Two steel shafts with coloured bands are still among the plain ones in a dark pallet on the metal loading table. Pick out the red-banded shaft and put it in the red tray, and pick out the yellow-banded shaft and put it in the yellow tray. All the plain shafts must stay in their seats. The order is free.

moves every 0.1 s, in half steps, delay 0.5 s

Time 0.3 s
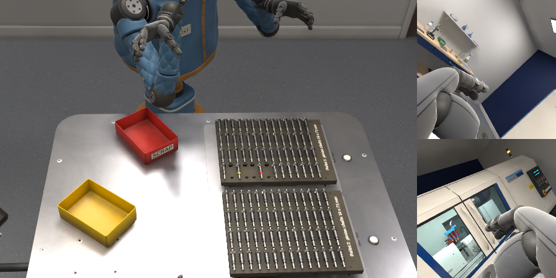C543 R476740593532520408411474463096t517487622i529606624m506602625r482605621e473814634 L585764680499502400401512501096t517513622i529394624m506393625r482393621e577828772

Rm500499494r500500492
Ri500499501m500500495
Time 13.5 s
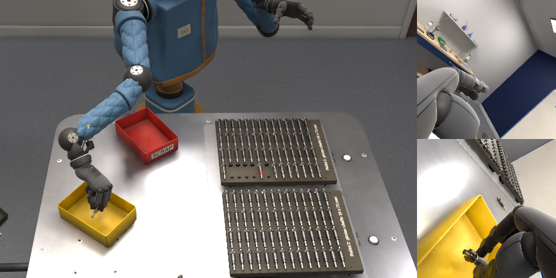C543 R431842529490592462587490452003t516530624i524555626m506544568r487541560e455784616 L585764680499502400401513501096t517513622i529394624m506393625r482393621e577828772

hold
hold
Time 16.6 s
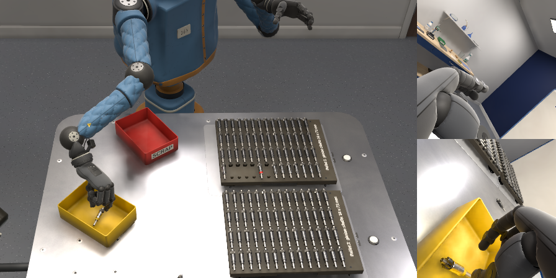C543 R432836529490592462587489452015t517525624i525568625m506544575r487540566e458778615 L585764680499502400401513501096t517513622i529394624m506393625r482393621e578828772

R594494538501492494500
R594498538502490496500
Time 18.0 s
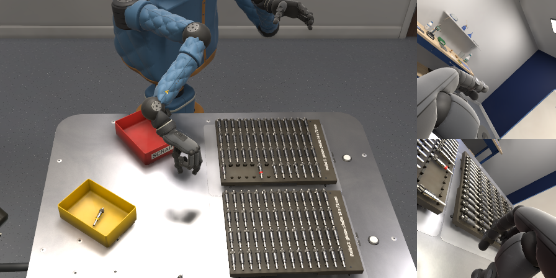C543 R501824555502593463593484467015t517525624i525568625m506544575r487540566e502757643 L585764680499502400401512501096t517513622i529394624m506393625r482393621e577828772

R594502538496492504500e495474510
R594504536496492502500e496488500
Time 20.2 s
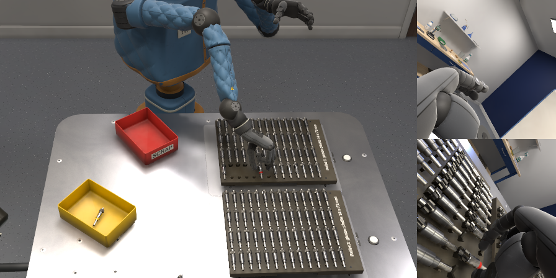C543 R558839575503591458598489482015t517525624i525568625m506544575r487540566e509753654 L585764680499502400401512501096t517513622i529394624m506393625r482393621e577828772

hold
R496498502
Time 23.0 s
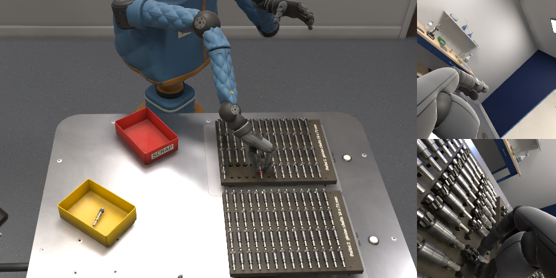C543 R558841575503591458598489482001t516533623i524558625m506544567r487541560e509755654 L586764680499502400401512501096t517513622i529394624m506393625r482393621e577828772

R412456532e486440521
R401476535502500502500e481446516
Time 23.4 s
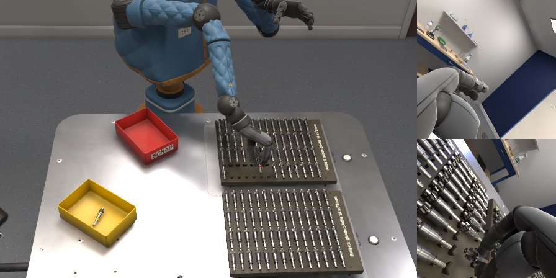C543 R556832575503591458598489482001t516533623i524558625m506544567r487541560e509749656 L586764680499502400401512501096t517513622i529394624m506393625r482393621e577828772

R397498537e471464491
R397500537e464462483
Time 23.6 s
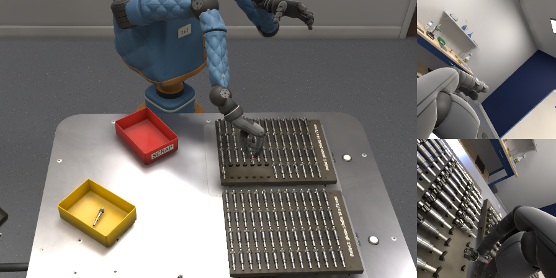C543 R545825579503590458598488482001t516533623i524558625m506544567r487541560e507737660 L585764680499502400401512501096t517513622i529394624m506393625r482393621e577828772

R397500537e454462474
R397498535e443460465
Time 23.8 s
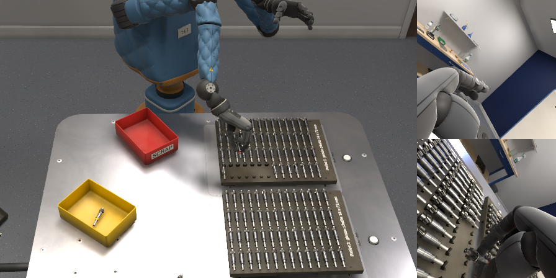C543 R537824582503591458598489482001t516533623i524558625m506544567r487541560e505734661 L585764680499502400401512501096t517513622i529394624m506393625r482393621e577828772

R397498537e428456458
R397498537e418458455
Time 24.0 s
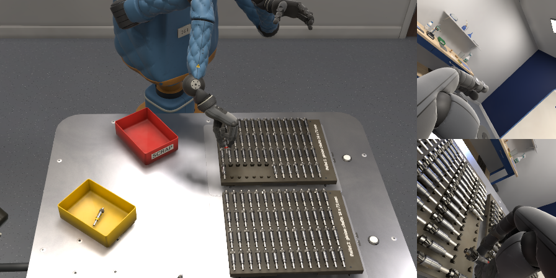C543 R526823586503591458598489482001t516533623i524558625m506544567r487541560e503729662 L585764680499502400401512501096t517513622i529394624m506393625r482393621e577828772

R397500537e428472460
R399502537e445488467
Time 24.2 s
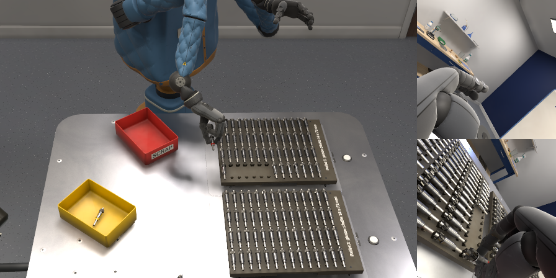C543 R515824590503591458598489482001t516533623i524558625m506544567r487541560e499725660 L585764680499502400401512501096t517513622i529394624m506393625r482393621e577828772

R401506537e455496466
R403514535e454510456
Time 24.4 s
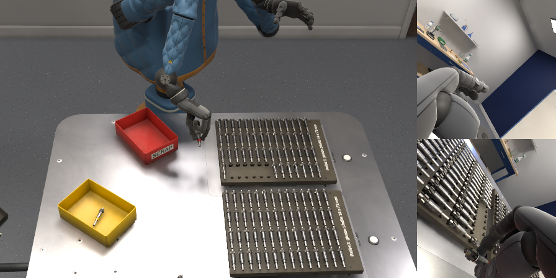C543 R501823595503591458598489482001t516533623i524558625m506544567r487541560e489718655 L585764680499502400401512501096t517513622i529394624m506393625r482393621e577828772

R409524532e455522448
R434534524
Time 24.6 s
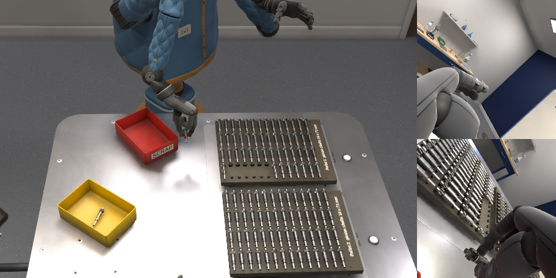C543 R493824598503591458598489482001t516533623i524558625m506544567r487541560e484716652 L585764680499502400401513501096t517513622i529394624m506393625r482393621e577828772

R461536516e494542458
R483520508e512530479
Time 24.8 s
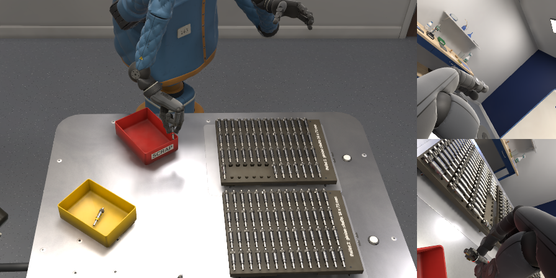C543 R482824601503591458598489482001t516533623i524558625m506544567r487541560e478714649 L585764680499502400401513501096t517513622i529394624m506393625r482393621e577828772

R496504504500502502500t502506499i499493497r500501499e510512497
hold
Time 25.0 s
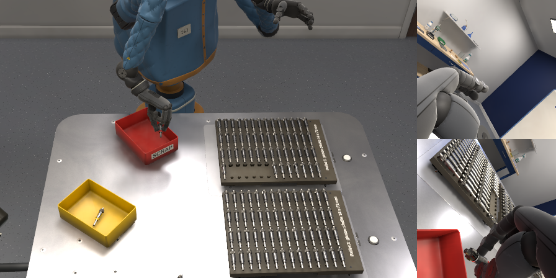C543 R472826605503591458598489482001t516533623i524558625m506544567r487541560e472715644 L585764680499502400401513501096t517513622i529394624m506393625r482393621e577828772

hold
hold
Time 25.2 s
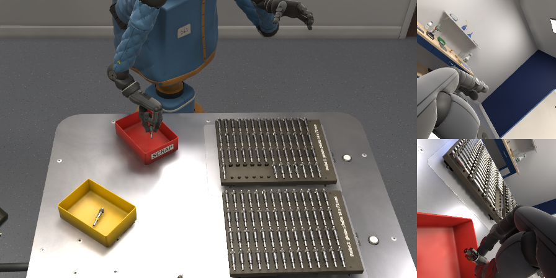C543 R465831607503591458598489482001t516533623i524558625m506544567r487541560e468721636 L585764680499502400401513501096t517513622i529394624m506393625r482393621e577828772

hold
hold
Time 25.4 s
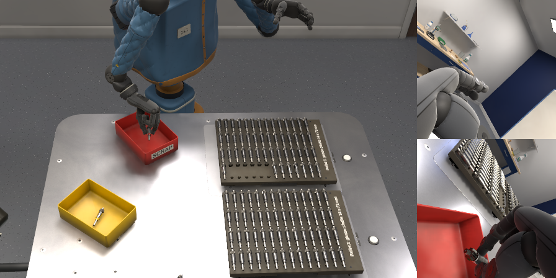C543 R464832607502591458598489482001t516533623i524558625m506544567r487541560e469722635 L585764679499502400401512501096t517513622i529394624m506393625r482393621e577828772

R502498502
hold
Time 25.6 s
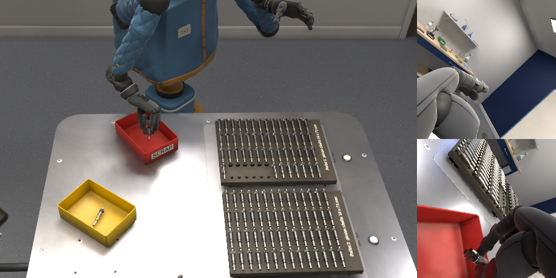C543 R464832608502591458598490481001t516533624i524557625m506544567r487542559e469722635 L585764680499502400401512501096t517513622i529394624m506393625r482393621e577828772

hold
hold
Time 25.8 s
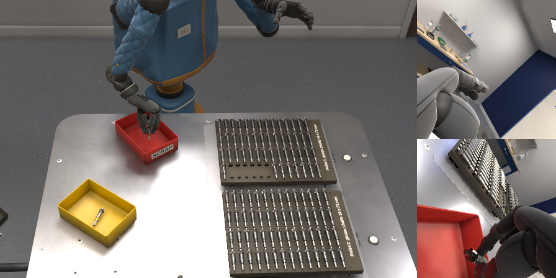C543 R464832608502591459598490481001t516533624i524557625m506544567r487542559e469722635 L585764680499502400401513501096t517513622i529394624m506393625r482393621e577828772

R498518502
R498540502
R498550502498500498500
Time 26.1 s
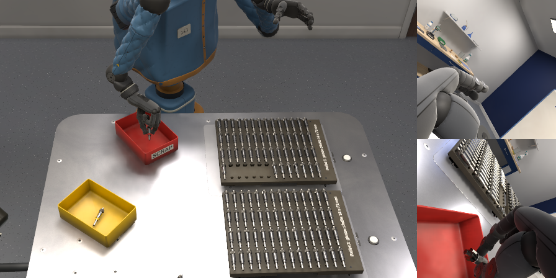C543 R465832608502591459598490481001t516533624i524557625m506544567r487542559e470722635 L585764680499502400401513501096t517513622i529394624m506393625r482393621e577828772

R498548504
R498542504
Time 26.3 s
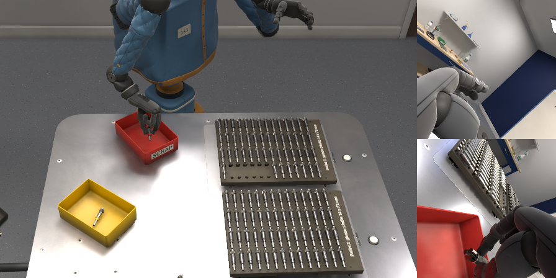C543 R465832608502591459598490481001t516533624i524557625m506544567r487542559e470722635 L585764680499502400401512501096t517513622i529394624m506393625r482393621e577828772

R500534504
R500522502
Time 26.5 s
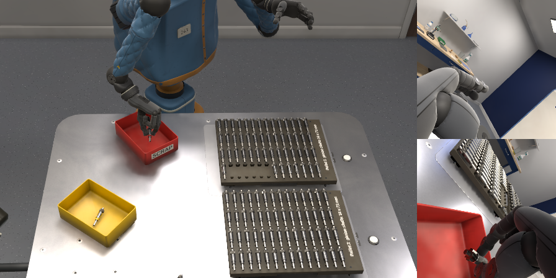C543 R465835608502591459598490481001t516533624i524557625m506544567r487542559e470723634 L585764680499502400401512501096t517513622i529394624m506393625r482393621e577828772

R500514502
R498506504
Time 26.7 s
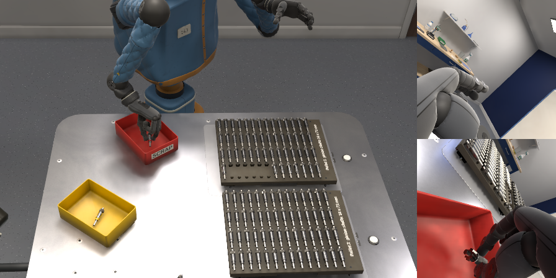C543 R465843608502591458598489481001t516533624i524557625m506544567r487542559e469732628 L585764680499502400401512501096t517513622i529394624m506393625r482393621e577828772

hold
hold
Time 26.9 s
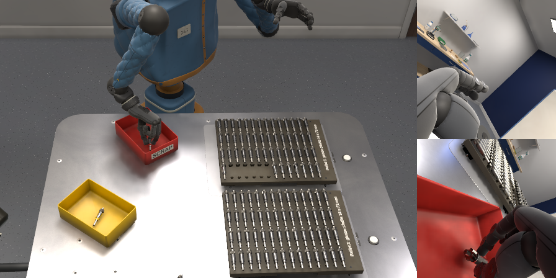C543 R465846608502591458598489481001t516533624i524557625m506544567r487542559e469735627 L585764680499502400401512501096t517513622i529394624m506393625r482393621e577828772

hold
hold
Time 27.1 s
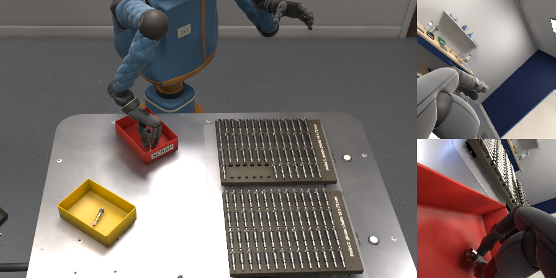C543 R465848608502591458598489481001t516533624i524557625m506544567r487542559e469738625 L585764680499502400401512501096t517513622i529394624m506393625r482393621e577828772

hold
hold
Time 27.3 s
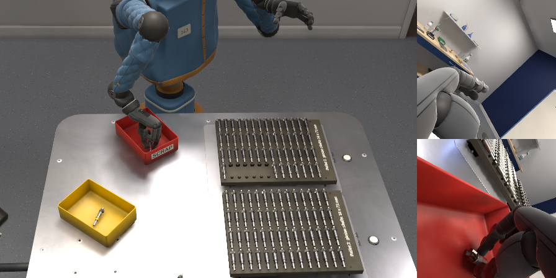C543 R465849608502591458598489481001t516533624i524557625m506544567r487542559e469739625 L585764680499502400401513501096t517513622i529394624m506393625r482393621e577828772

Rt502503499i500497499
R498496502t500501500i500499500
Rt500499500i500501500
Rt499498500i500502500
R500496502t500498500i500502500
Rt500497500i500503500
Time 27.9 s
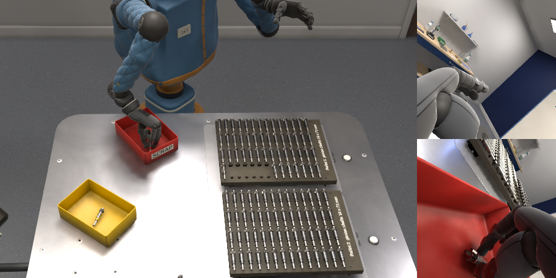C543 R465849608502591458598489481001t516533624i524557625m506544567r487542559e469739625 L585764680499502400401512501096t517513622i529394624m506393625r482393621e577828772

Rt501493500i501508500m500500503r500499503
Rt501492500i501510500m500500506r500499505
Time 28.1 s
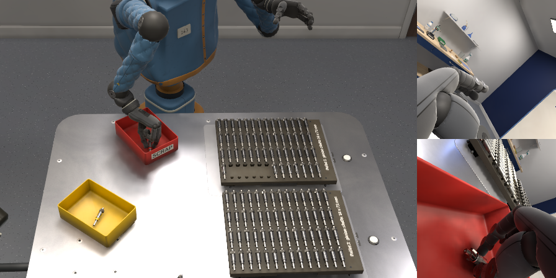C543 R465849608502591458598489481003t517532624i524558625m506544567r487542559e469739625 L585764680499502400401512501096t517513622i529394624m506393625r482393621e577828772

Rm500500506r500499505
Rm500500505r500499505
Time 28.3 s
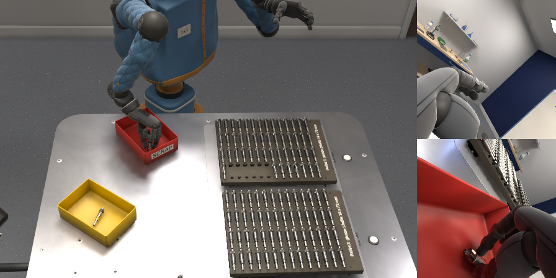C543 R465849608502591458598489481004t516531624i525559625m506544567r487542559e469739625 L585764680499502400401512501096t517513622i529394624m506393625r482393621e577828772

Rt500499500
hold
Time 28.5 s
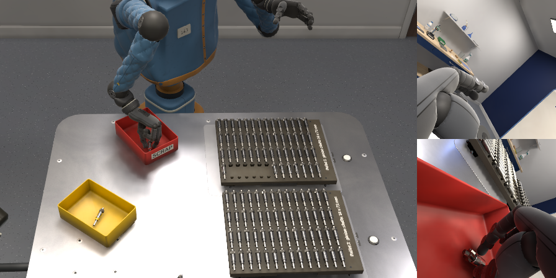C543 R465849608502591458598489481007t516529624i525561625m506544567r487542559e469739625 L585764680499502400401512501096t517513622i529394624m506393625r482393621e577828772

hold
hold
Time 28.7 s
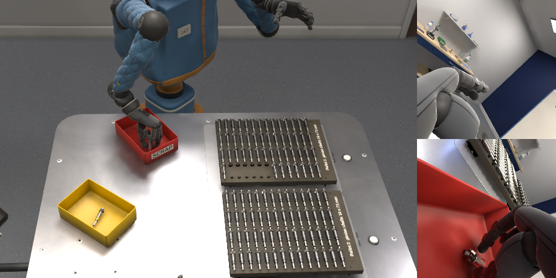C543 R465849608502591458598489481013t517525624i525566625m506544570r487541561e469739625 L585764680499502400401512501096t517513622i529394624m506393625r482393621e577828772

Rt500500499
R498496502
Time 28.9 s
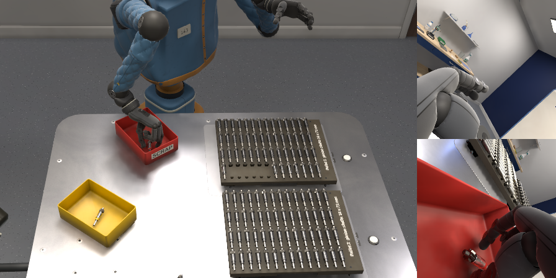C543 R465849608502591458598489481018t517522624i526570625m506544573r487541564e469739625 L585764680499502400401512501096t517513622i529394624m506393625r482393621e577828772

R498484502
R498464502
R500440502e501442532
R500420502
R502406498
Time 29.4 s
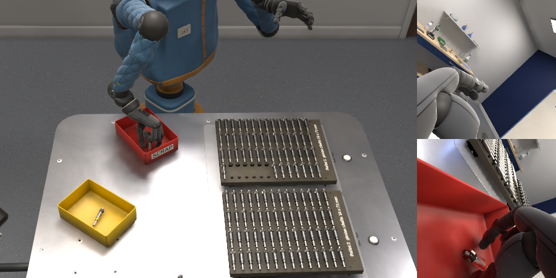C543 R465849608502591458598489481018t517522624i526570625m506544574r487540566e469739625 L585764680499502400401512501096t517513622i529394624m506393625r482393621e577828772

R503402492
R505404484
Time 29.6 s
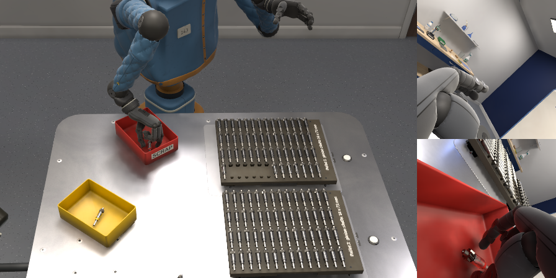C543 R465847608502591458598489481018t517522623i526570625m506544574r487540566e469735626 L585764680499502400401512501096t517513622i529394624m506393625r482393621e577828772

R506408477
R506420475e498448564
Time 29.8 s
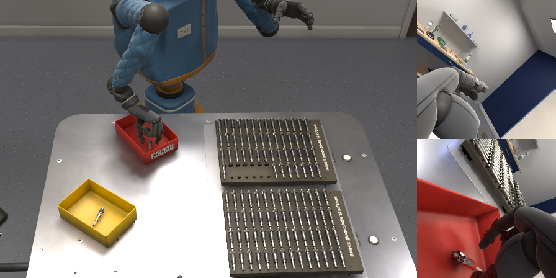C543 R465842608502591458598489481018t517522623i526570625m506544574r487540566e469731628 L585764680499502400401513501096t517513622i529394624m506393625r482393621e577828772

R504438480
R503460488
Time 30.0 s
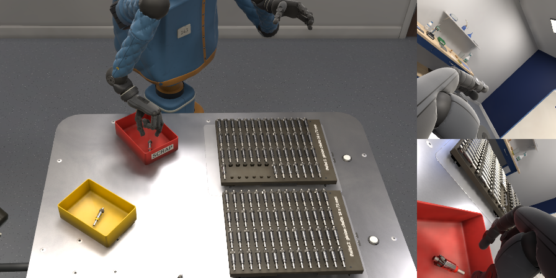C543 R465832607503591458598489482018t517522623i526570625m506544574r487540566e470722635 L585764680499502400401513501096t517513622i529394624m506393625r482393621e577828772

R501482494
hold
